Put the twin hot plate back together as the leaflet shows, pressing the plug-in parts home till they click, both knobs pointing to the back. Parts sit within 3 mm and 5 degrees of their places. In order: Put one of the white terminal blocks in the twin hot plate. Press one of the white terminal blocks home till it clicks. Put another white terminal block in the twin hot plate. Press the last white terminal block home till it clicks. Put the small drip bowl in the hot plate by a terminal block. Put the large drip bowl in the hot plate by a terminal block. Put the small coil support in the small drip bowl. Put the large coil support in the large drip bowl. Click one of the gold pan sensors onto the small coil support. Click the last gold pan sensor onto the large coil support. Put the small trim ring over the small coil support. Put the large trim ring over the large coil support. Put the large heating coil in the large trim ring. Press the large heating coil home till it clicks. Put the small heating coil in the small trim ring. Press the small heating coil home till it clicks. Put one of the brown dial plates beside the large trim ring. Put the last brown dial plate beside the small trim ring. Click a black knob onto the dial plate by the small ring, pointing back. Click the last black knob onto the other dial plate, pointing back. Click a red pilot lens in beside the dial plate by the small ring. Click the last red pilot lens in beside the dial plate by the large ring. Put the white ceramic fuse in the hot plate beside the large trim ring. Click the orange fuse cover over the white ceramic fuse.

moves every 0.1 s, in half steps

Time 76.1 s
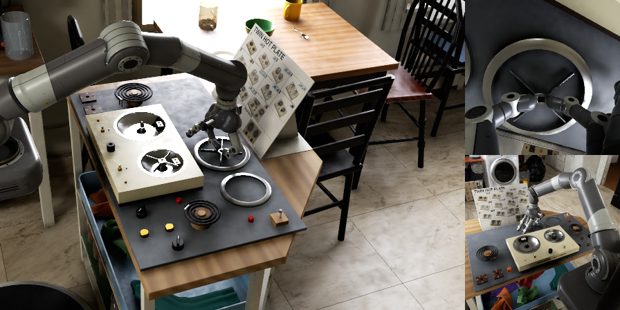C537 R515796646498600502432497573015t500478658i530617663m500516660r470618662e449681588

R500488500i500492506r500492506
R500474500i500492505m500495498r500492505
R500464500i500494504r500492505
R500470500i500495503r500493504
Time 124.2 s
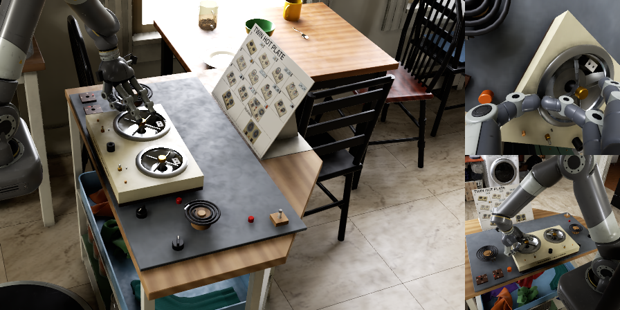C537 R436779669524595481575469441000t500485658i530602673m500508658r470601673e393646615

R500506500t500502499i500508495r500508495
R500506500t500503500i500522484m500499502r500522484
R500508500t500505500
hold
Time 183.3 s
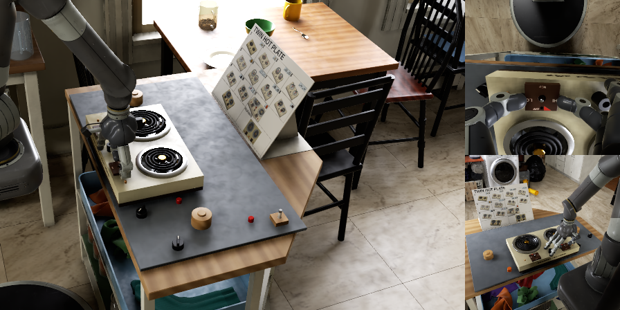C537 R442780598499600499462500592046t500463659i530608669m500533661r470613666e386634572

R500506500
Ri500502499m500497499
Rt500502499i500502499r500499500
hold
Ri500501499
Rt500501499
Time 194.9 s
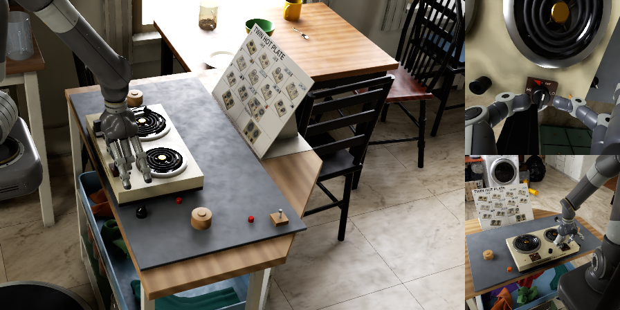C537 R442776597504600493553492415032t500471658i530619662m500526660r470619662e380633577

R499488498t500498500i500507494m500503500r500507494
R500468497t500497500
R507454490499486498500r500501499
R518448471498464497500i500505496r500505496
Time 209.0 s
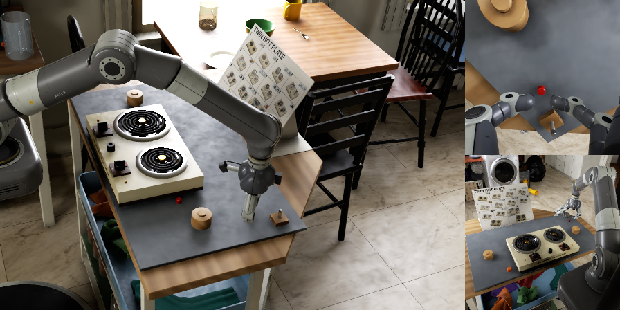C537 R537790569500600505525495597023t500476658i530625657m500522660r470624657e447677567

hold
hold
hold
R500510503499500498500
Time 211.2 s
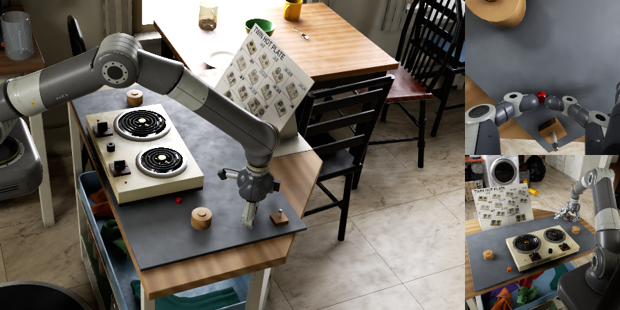C537 R537796570502600505525495597009t500481658i530619662m500513660r470619662e449679568

R498496501i500493505r500492506
R498488501r500492505
R500474500r500493505
R500464500i500495503r500494504
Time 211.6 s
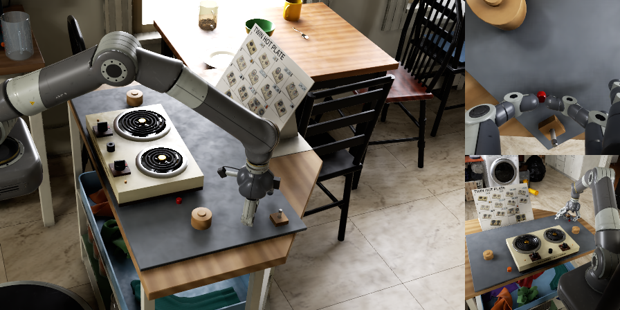C537 R536793570501600505525495597009t500482658i530612667m500514660r470610668e448678568

R502470499i500494503
R500482500
R500494500i500497502r500498501
R500498500
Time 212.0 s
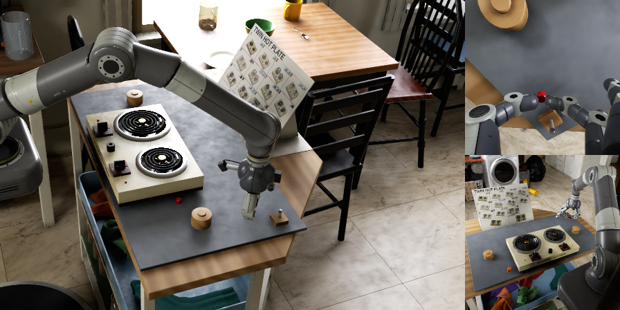C537 R536788570502600505525495597009t500482658i530606670m500514660r470606671e447676568

hold
hold
R484488502500510500500t500505497i500501499m500492496r500502499
R466474505500520500500t500509495i500499500m500486493r500500499
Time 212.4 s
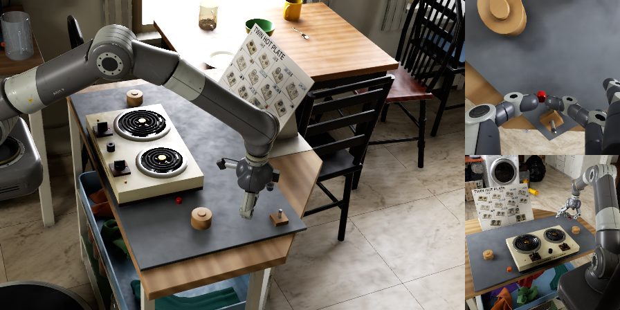C537 R534787570502600505530495595008t500482658i530606670m500513660r470606671e446674568

R442462509500532500500i500498501r500498501
R421462512500544500500t500510494i500496502m500485492r500496502
R406462516500552500500t500511494i500496503m500484491r500496502
R399464516500556503500t500512493i500496502m500483490r500496502
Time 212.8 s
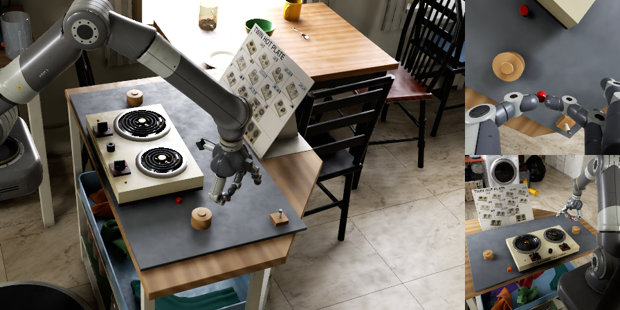C537 R516779573504600504561495579008t500482658i530602673m500513660r470602673e432659572

R395468517500558503500i500496502m500482490r500496502
R395472517500558503500t500512493i500496502m500481489r500496502
R395476517500560503500
R395478517500560503500t500513492i500497502r500497502
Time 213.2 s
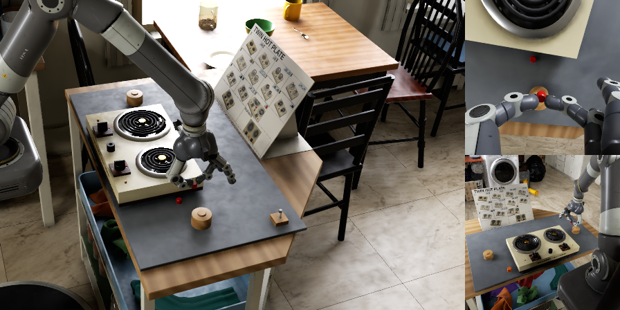C537 R493773576505600502590495544008t500482658i530598675m500513661r470598675e414645578

R395480517501560504500
R395482517501560504500
R392488517500560503500i500498501r500498501
R395494517500560503500
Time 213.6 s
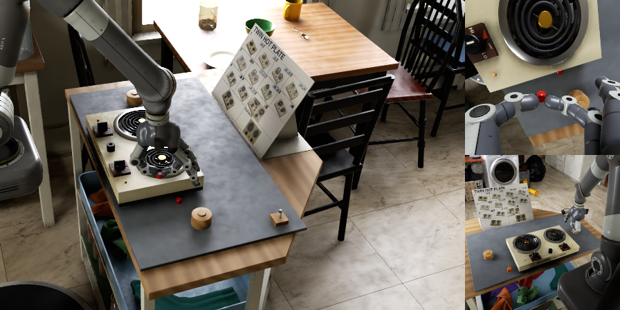C537 R469769580505600500600495499008t500482658i530596676m500513661r470596676e394636579

R399500516500556503500
R411508515500550503500
R428518512500540503500
R449528509500530503500
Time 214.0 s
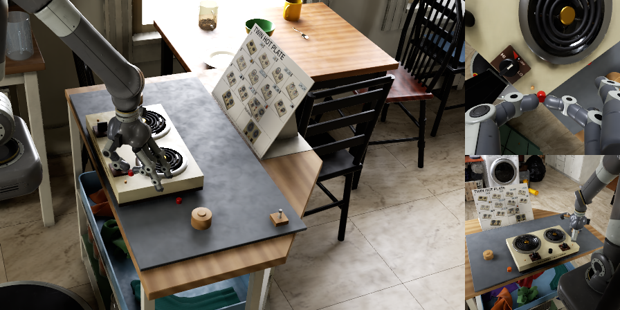C537 R451772583504600499593495464008t500482658i530595676m500513661r470595676e380633576

R471528505501518502500
R487524502501508502500
R494514499
hold
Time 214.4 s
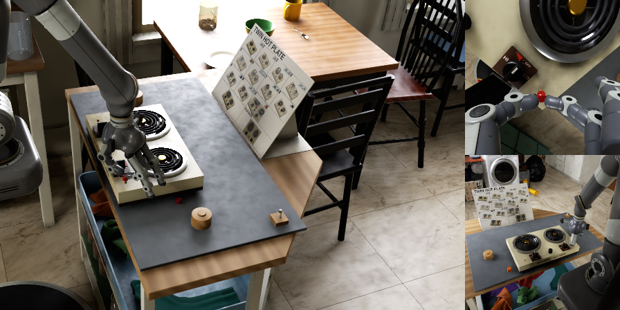C537 R448776583503600499591496459008t500482658i530595676m500513661r470595676e381633577

hold
R500498500
hold
R501502502
R501506502
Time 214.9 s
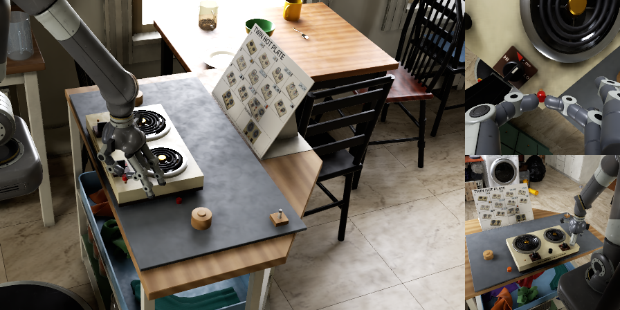C537 R448776583503600499591496459008t500482658i530595676m500513661r470595676e381633577

R501510502
R500512500
R500512500
R500512500
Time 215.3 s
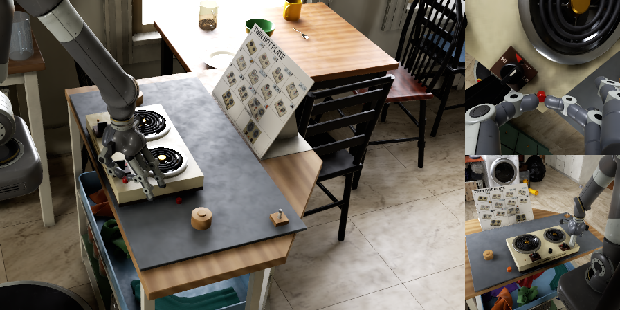C537 R449779584503600499591496459008t500482658i530595676m500513661r470595676e383634578

R500512500
R500512500
R500516500
R500520500
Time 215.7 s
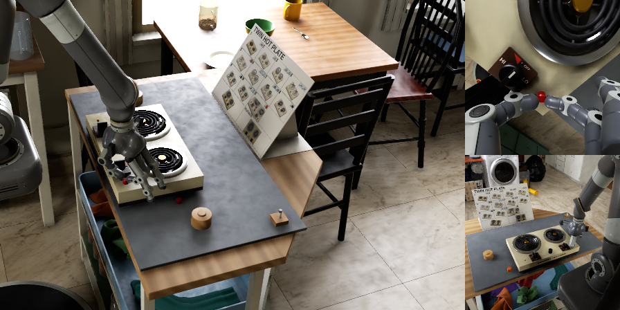C537 R448780584504600499591496459008t500482658i530595676m500513660r470595676e385634579

hold
R499516498501500502500
R499510498
R499504498
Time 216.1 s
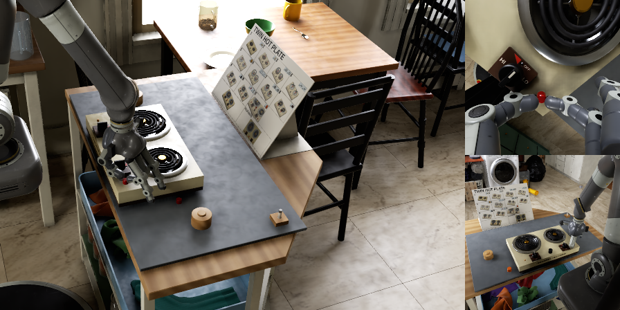C537 R448780584503600500591497459009t500482657i530595676m500514659r470595676e385634578

R499498498
R500492500
R500492500
Rm500480487
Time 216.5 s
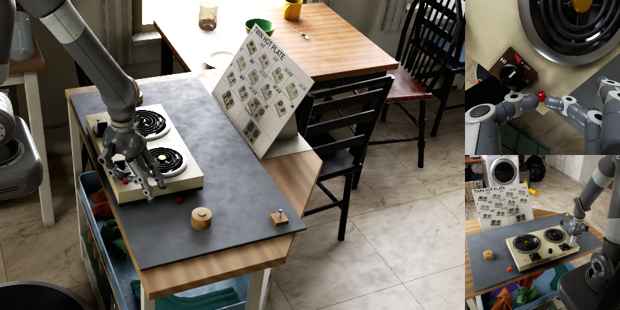C537 R448780584503600499591497459008t500482659i530595676m500513661r470595676e384634578

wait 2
Rt500507496m500489494
Rt500500499m500499500
Rt500498500m500502500
Rt500497500m500503500
Rt500496500m500505500
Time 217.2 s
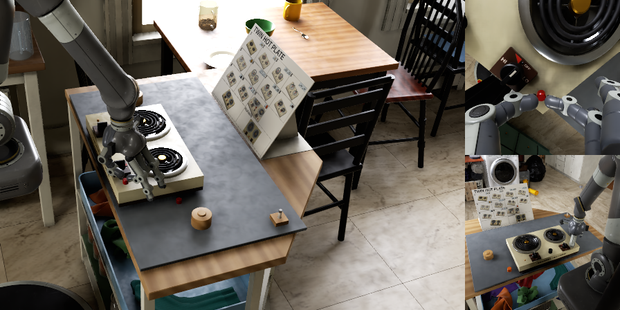C537 R448779584503600499591497459010t500481659i530595676m500514661r470595676e384634578

Rt500496500i500513493m500506500r500513493
Ri500517491m500504499r500519489
R499500498t500499499i500518489r500522486
Ri500513491r500516489
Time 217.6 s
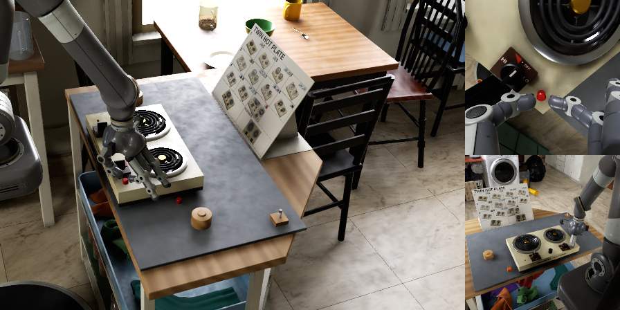C537 R448779584503600499591497459019t500478658i530612667m500519661r470613666e384634578

Rr500511492
R503490500500498500500t500498500i500507494m500503500r500506495
R510472500502496499500i500505496
R524462499503488498500i500505496r500502498
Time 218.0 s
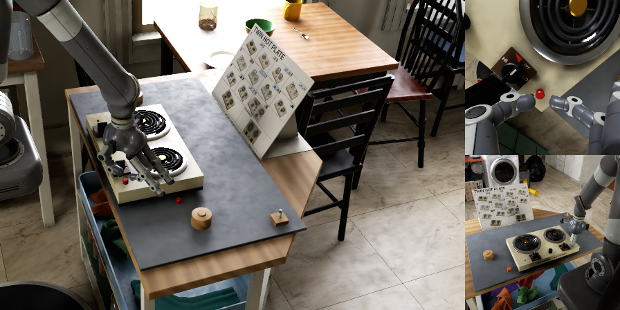C537 R449776584504600500592497460022t500477658i530618663m500521661r470623658e381633577

R543466500506476498500
R558480501510468497500i500505496
R566494500510466497500i500504496r500503497
R564504499510466497500
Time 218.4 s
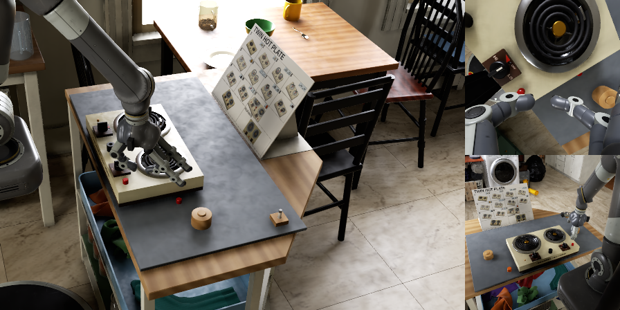C537 R461771584505600507598497481023t500476658i530623658m500522661r470622659e386634577

R564508499510466497500
R566512500513466498500
R566514500513466498500
R564524499512466499500
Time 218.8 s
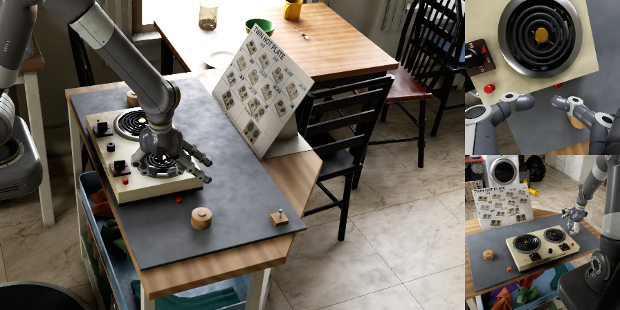C537 R475774584503599517600496507023t500476658i530625657m500522661r470622659e401639578

R560538500510468500500
R546552501508476501500
R526558498504486499500
R510552500503494498500
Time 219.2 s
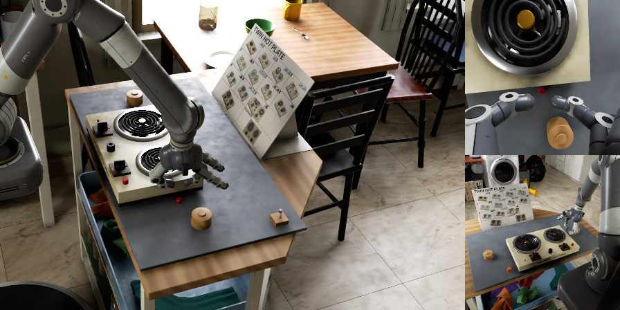C537 R485784584498597522597496526023t500476658i530625657m500522661r470622659e417647576

R503536500
R500522500
hold
hold
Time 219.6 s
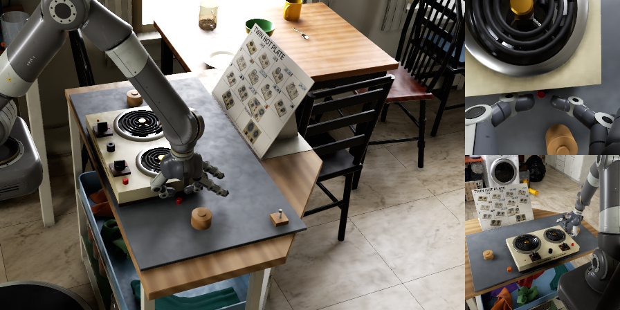C537 R486790584498597523596495526023t500476658i530625657m500522661r470622659e421649575

hold
hold
R500510500
R500520500
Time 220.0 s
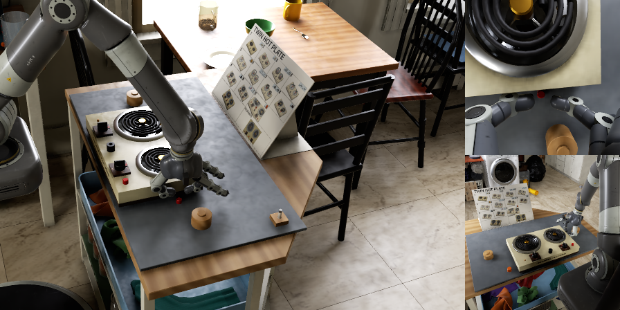C537 R486790584499597523596495526023t500476658i530625657m500522661r470622659e421649575

R500524500
R499522498
R499518498
R500512500
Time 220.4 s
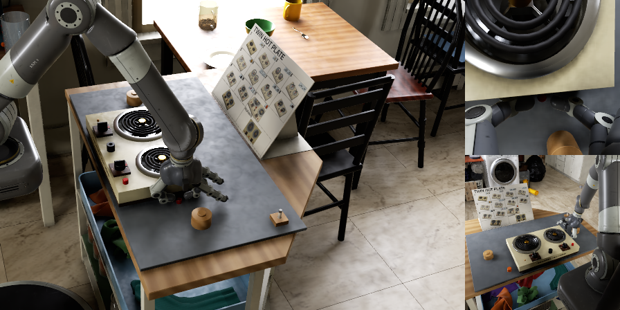C537 R486795584498597523596495526023t500476658i530625657m500522661r470622659e424652575

hold
hold
Rt500504500m500495499r500502498
Rt500505500m500494499
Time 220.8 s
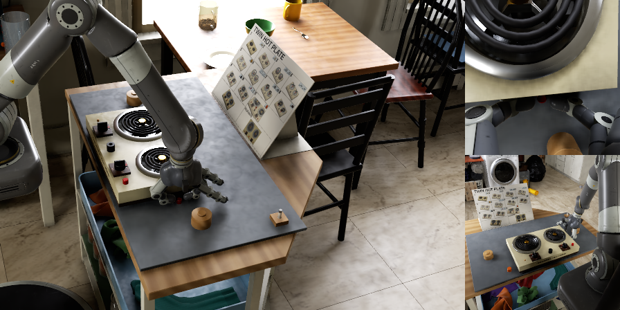C537 R486796584499597523596495526020t500477658i530625657m500520660r470622660e425652575

hold
Rt500504500m500495500r500503497
Rt500503500m500495500
Rt500503500m500495500
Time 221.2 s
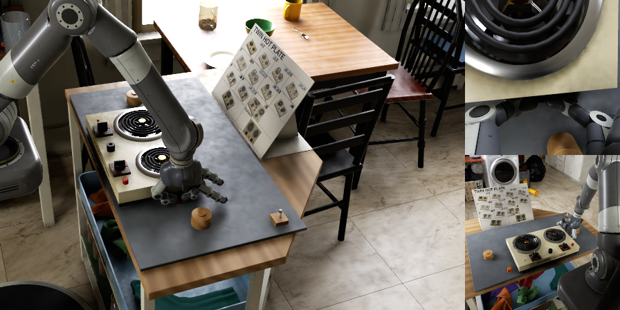C537 R486796584499597523596495526010t500481658i530625657m500514660r470621661e425652575

Rt500504500m500499500
Rt500500499i500498502m500498499r500503497
Rt500501498i500494505m500496498r500499500
Ri500493506r500497502
Rt500502499i500492506m500495498r500497502
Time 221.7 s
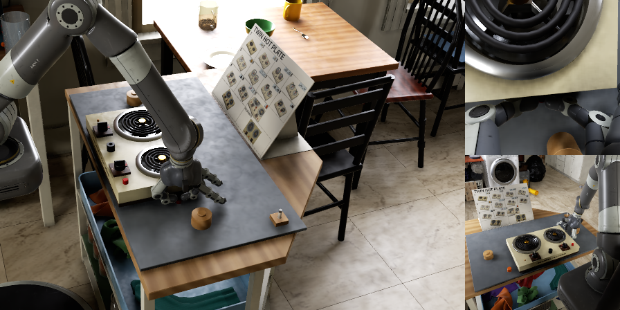C537 R486796584499597523596495526009t500482658i530620661m500514660r470616665e425652575

R500496500i500492506r500499500
R500488500i500492506r500502499
R500474500t500503499i500492505m500496498
R500464500i500493505r500504497
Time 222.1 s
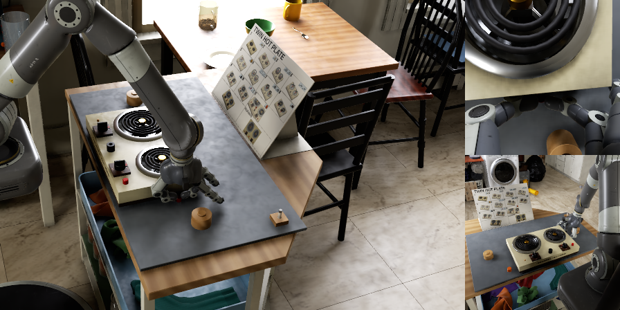C537 R486793584499597523596495526009t500481658i530610668m500513660r470611668e423651575

R500470500
R500482500
hold
hold
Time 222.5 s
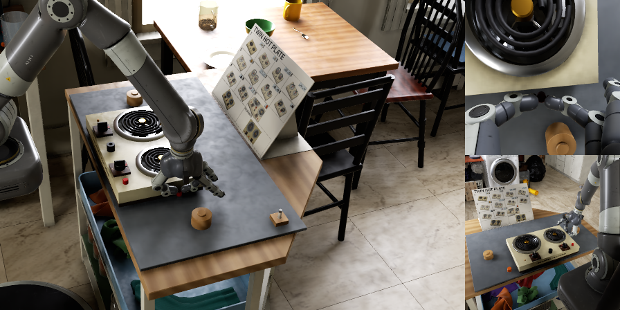C537 R486788584499597523596495526009t500482658i530606671m500513660r470611668e420649575

hold
R498478501t500506497i500501499m500492496
R497454502t500509495m500487492
R488430511500496500500i500499500m500486492r500502498
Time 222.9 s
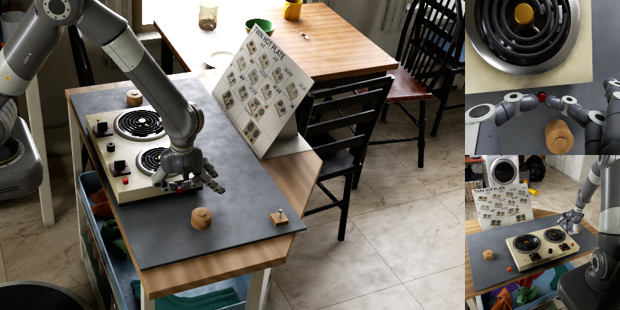C537 R486784584499597523596495526008t500482658i530606671m500513660r470611668e417646575

R477420525500490500500t500510495i500497502m500485492r500501499
R459426546500480500500t500510494i500495502m500484491r500501499
R443440564498474501500t500511494i500495502
R433458574500470503500i500496502m500483490r500503498
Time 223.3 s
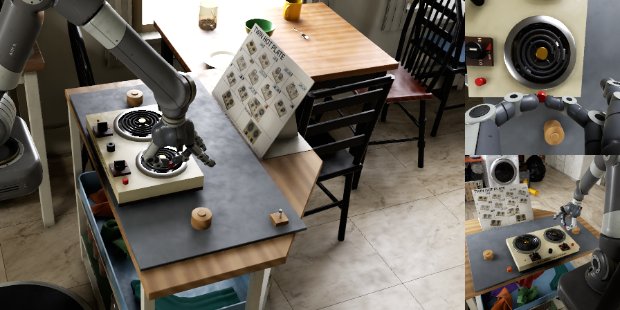C537 R477768594497597522592494539008t500482658i530601673m500513660r470607671e402639577

R426472578500468503500
R426480581500466503500t500512493i500497502m500481489r500502498
R426484581501466502500
R426488581501468502500i500496502m500481488r500501500
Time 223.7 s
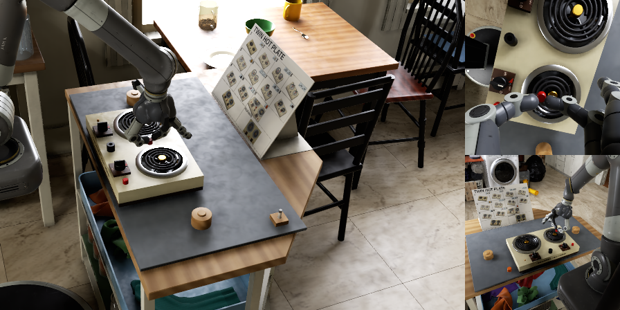C537 R461763611491597521580495560008t500482659i530598675m500513660r470605672e391635579

R426490581498468501500
R426494581498466501500
R425496582501466502500i500498501r500499500
R426498581501468502500r500496502
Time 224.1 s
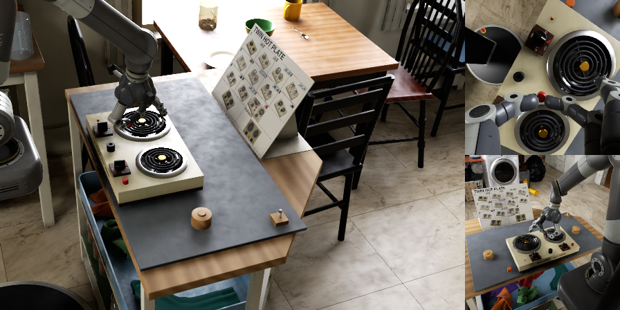C537 R444761629486598517562496579008t500482659i530596676m500513660r470607670e384634582

R426500581501468502500r500495503
R427504583501466502500r500494503
R428510580500468500500
R434526572500472500500
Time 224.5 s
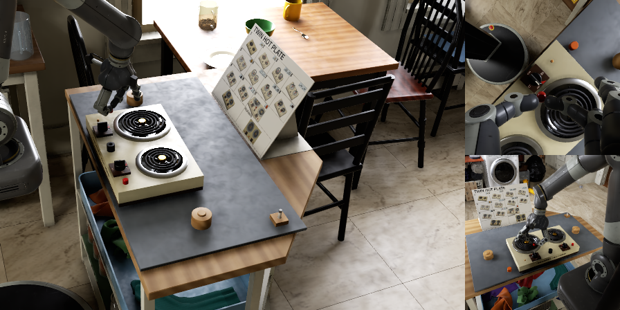C537 R428762647482598512540496591008t500482659i530595676m500513660r470600674e383634585

R443542561501476502500r500496501
R459550546501482502500
R475550529503488500500r500496502
R485542514503494500500
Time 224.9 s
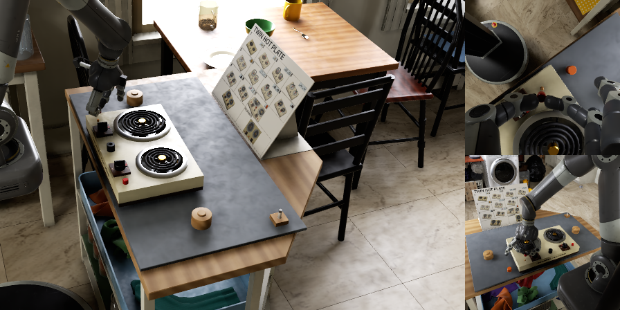C537 R418772658480598509526497596008t500482659i530595676m500513660r470596675e390637593

R495530504
R502514499
hold
hold
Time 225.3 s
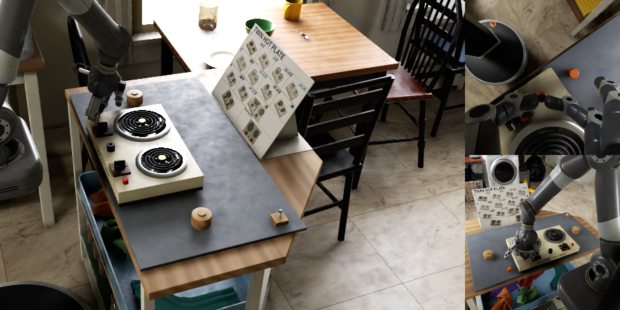C537 R417776658480597509526496597008t500482659i530595676m500513660r470594677e392638595

R500500500
hold
R500504500
R503506500
R503510500498500501500
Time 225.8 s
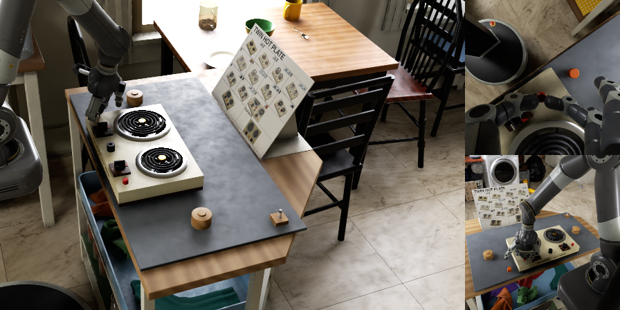C537 R418777658480597510526496597008t500482659i530595676m500513660r470594677e393638595

R502512499
R500512500
R500512500
R500512500
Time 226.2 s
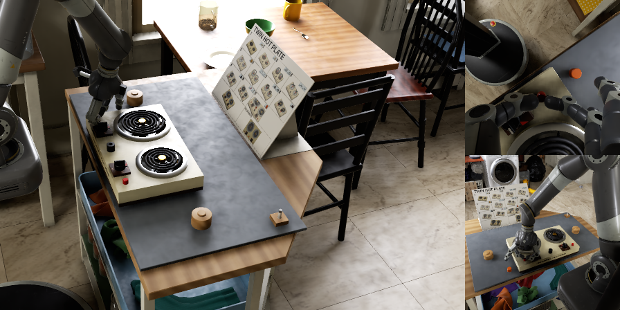C537 R418780658479597509526497597008t500482658i530595676m500513660r470594677e395639597

R500512500
R500516500
R500520500
hold
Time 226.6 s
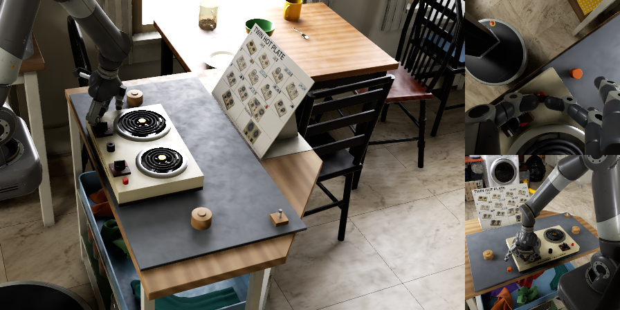C537 R417780658479597509526496597009t500482657i530595676m500514659r470594677e395640597

hold
R501510502
R501504502
R501498502
R500492500
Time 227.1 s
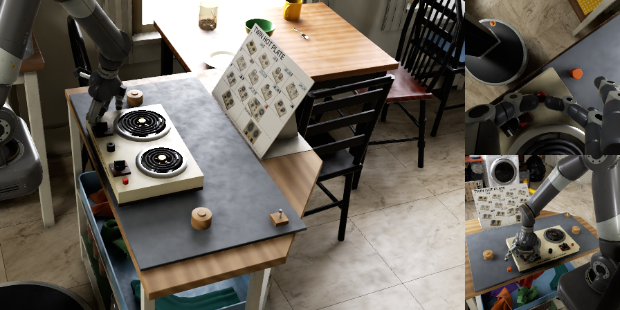C537 R417780658479597509526497597008t500482658i530595676m500513660r470594677e395640597

R500492500
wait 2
Rt500506496m500490494
Rt500500499m500500499
Rt500498500m500502500
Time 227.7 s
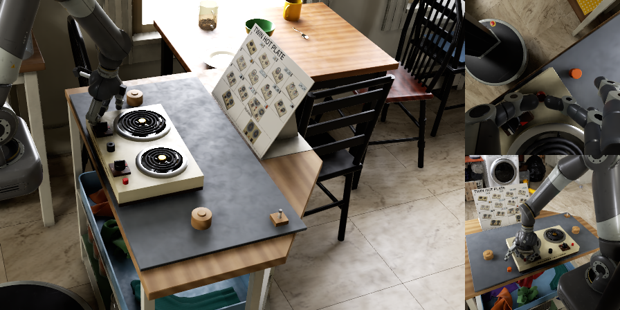C537 R417779658479597509526497597008t500482659i530595676m500513661r470594677e395639597

Rt500497500m500503500
Rt500496500m500505500
Ri500514493m500506500r500514493
R502500499i500517491r500517491
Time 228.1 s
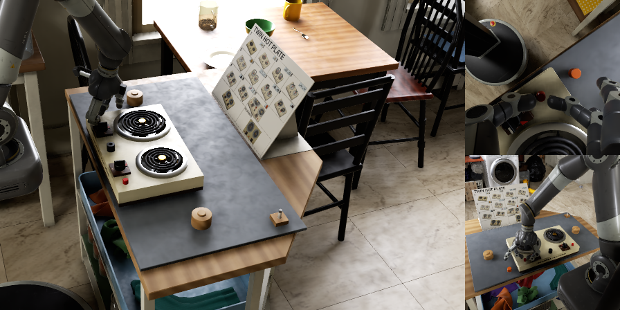C537 R418779658479597509526496597017t500478658i530602673m500519661r470602673e394639596

Ri500521487m500502499r500517490
Ri500516488r500513491
Ri500510492r500511491
R500490500i500505496m500501500r500510492
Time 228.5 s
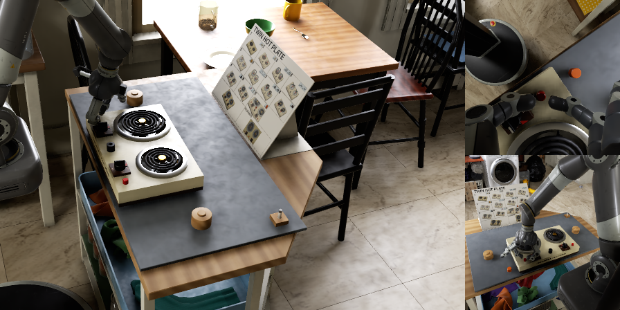C537 R418779658479597509526497597019t500477658i530618663m500519660r470619662e394639596

R500470500i500505496r500507494
R511452492i500505496
R531440479499502498500i500503497
R555446466499504498500r500502498
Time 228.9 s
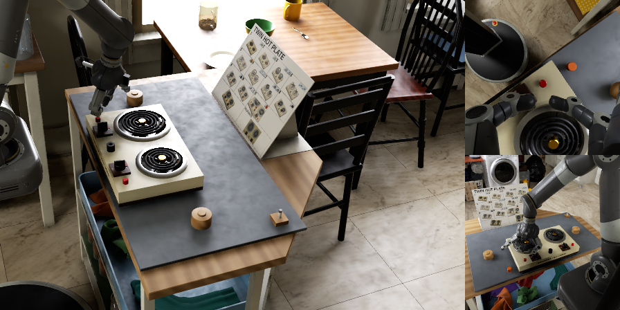C537 R422768655481598509527496596020t500477658i530623658m500520660r470622659e389636592

R573466454499506498500r500503497
R584486446499506496500i500501499
R589496442499506496500
R589498442498506497500
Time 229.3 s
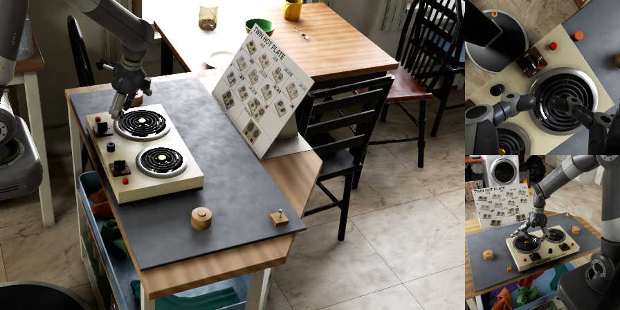C537 R441764643483598510531496595020t500477658i530624657m500520660r470622659e390636588

R588502443498508497500
R589504445498508494500t500500499
R588502443498506494500
R588504443496506495500
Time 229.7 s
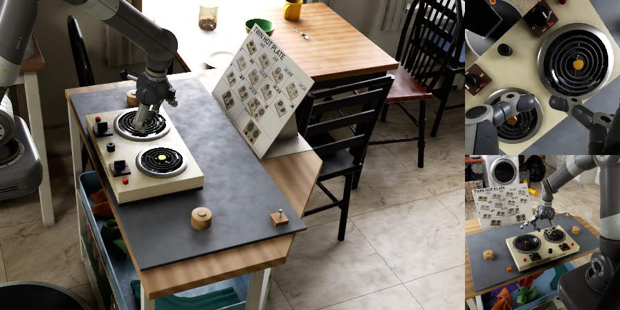C537 R461765631487599509536496593020t500477658i530624657m500520660r470622659e398638587

R589506445496506495500
R587506446499506496500
R588506443499508496500
R588506443498508494500
